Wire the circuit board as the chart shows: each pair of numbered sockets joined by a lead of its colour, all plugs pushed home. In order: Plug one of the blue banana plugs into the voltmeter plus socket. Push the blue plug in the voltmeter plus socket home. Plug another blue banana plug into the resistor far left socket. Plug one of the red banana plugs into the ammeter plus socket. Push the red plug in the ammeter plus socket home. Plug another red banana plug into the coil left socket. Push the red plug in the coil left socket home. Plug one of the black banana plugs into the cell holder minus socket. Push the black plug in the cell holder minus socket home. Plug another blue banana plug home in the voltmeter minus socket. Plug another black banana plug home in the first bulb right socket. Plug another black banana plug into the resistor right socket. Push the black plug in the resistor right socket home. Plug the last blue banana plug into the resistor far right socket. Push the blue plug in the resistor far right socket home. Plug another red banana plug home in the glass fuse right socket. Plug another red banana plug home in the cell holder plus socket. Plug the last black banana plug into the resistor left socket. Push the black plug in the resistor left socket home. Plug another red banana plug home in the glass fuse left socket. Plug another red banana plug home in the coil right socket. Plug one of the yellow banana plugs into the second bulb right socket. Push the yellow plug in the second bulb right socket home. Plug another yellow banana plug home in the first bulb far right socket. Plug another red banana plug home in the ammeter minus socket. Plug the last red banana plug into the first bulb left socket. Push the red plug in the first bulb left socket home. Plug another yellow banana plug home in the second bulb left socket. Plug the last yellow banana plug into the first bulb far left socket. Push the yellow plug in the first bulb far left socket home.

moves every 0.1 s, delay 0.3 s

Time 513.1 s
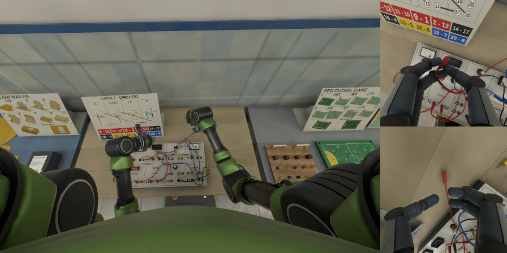C562 R505710359501600499562498421015t500484630i512515630m488515630e548655265 L440681321478592532593510534000t500507643i512488647m488502641e450652216 E500562

L483534486471471497500
L488532489476477498500t500480489i500528485
L492526492481484499500
L496518495488490500500
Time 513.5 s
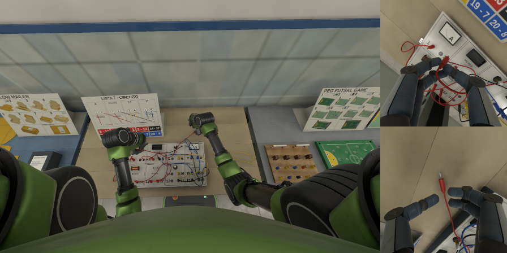C562 R508717359500600500558500419015t500484630i512515630m488515630e549655264 L430690313480598490574521564000t500507643i512488647m488502641e450655227 E500562

R500501499 L498510497
L499505498
hold
hold
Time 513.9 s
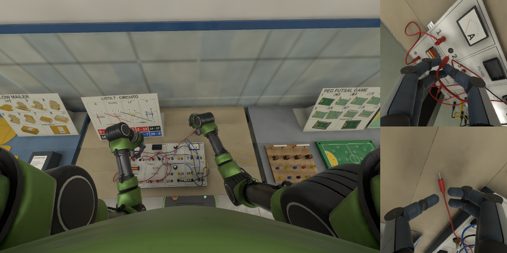C562 R508717359500600500558500418015t500484630i512515630m488515630e549655263 L427699309487592464560536571000t500507643i512488647m488502641e448657236 E500562

hold
R501504501500498500500 L500503499
R501509502500496500500 L500506499
R502516503500494500500 L499511498501500500500
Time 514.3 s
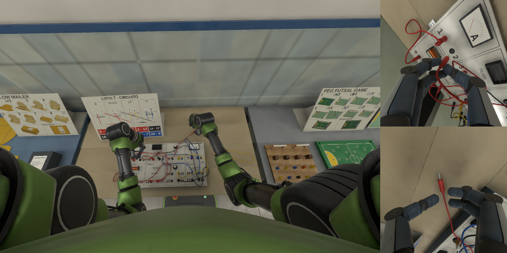C562 R508717359500600500558500419015t500484630i512515630m488515630e549656264 L427700309488592462559538572000t500507643i512488647m488502641e448657236 E500562

R502522503500493500500 L499514498502500500500
R502524503500494500500 L499516498
R501523502500496500500 L499515498502500501500t500481490i500529484
R500520501 L500514499
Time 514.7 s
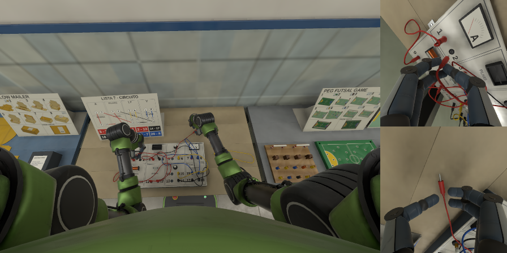C562 R508719359500600500561500421015t500484630i512515630m488515630e548655265 L427701309488592462559538572000t500507643i512488647m488502641e448657236 E500562

R500516500500499500500t500505499i500496500m500496500 L500513499
R500511499i500495500m500495500 L501513500
R501508498t500505500i500495500 L501514500t500477486i500524488
Rt500499501i500500499m500500499 L501513501
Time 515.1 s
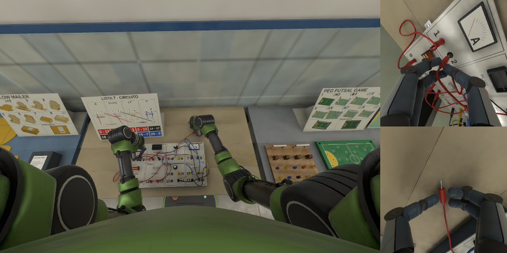C562 R508727360500600500565500424015t500484630i512515630m488515630e548655267 L426706309487592464558537572000t500507643i512488646m488502641e448656234 E500562

R502506497t500501500i500499499m500499499 L501513501
R502501497t500504498i500497498m500497498 L501510501
R502495497t500505498i500496498m500495498 L500508500
R501484498m500496498
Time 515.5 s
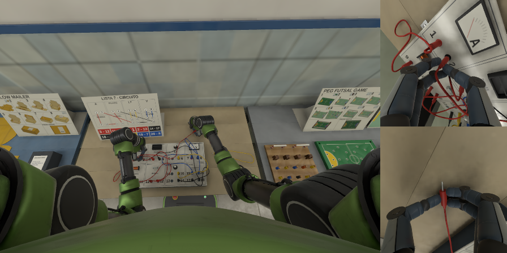C562 R508728361500600501565501424008t500487628i512512631m488512631e548655268 L427710309487592464558537573000t500506642i512487647m488502641e448656234 E500562

R500472499i500496498m500496498 L500506499
R499467500i500495498
R499470499
R500479500
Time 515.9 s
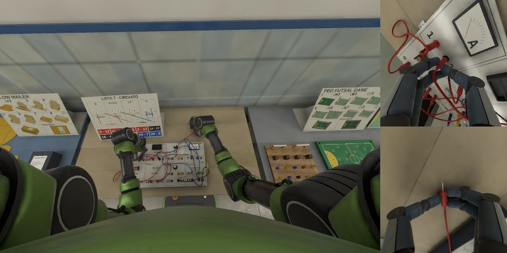C562 R508727360500600500565500424007t500488628i512512630m488512630e548655267 L427711310487592464558537573000t500503641i512485647m488501642e448656234 E500562

R500488500
R500494500
hold
hold
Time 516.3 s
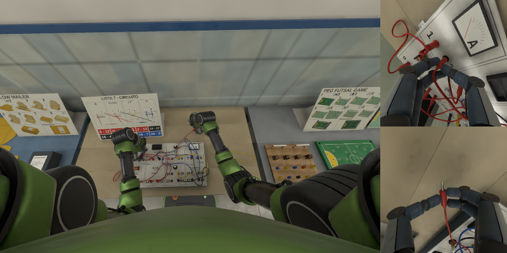C562 R508717360500600500565500424007t500488628i512512630m488512630e548655266 L427711310486592464558537573000t500503640i512485647m488501642e448656234 E500562

hold
hold
hold
hold
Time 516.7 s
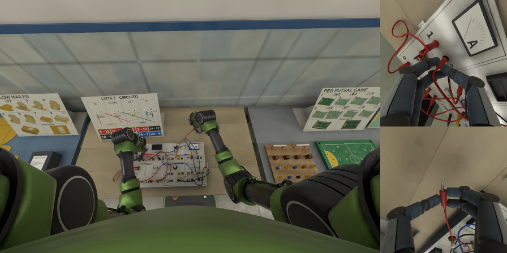C562 R508715360500600500565500424007t500488628i512512630m488512630e548655266 L427711310486592464558537573000t500503640i512485647m488501642e448656234 E500562

R499501501
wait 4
R497495498500499500500
R494488497499498500500
R489475495498495500500 L500506499
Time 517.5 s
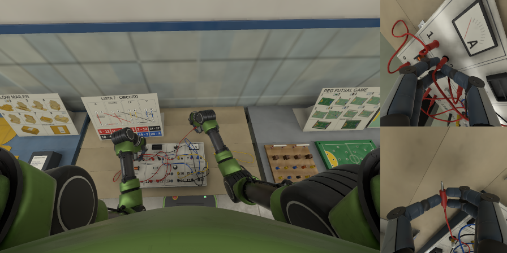C562 R508715361500600500565500424007t500488628i512512630m488512630e548655266 L427711310486592464558537573000t500503640i512485647m488501642e448656234 E500562

R484464493496493499500
R478456490495491499500 L500507499
R473452486493489498500 L499508498
R468453483491487496500 L500508498
